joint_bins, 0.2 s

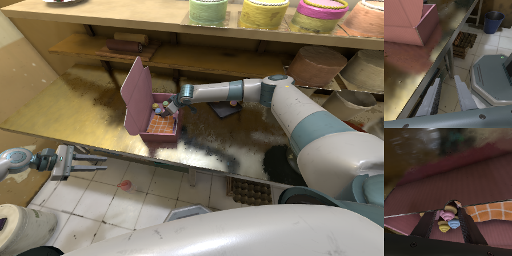R joints 72 24 -97 89 54 -42 31, 711 24 33, 41 45 -79, -74 68 0, 50. L joints 32 78 -63 109 -61 45 -80, 445 335 38, 10 -70 -70, -99 -14 0, 33. Torso joints 766. Base. Head -12 54. Camera 127 -12 661, 57 -12 -81, -20 -98 0

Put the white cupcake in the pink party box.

131 129 129 131 130 125 128 100 128 128 128 128 128 128 128 66 128 128 128 128 128 128
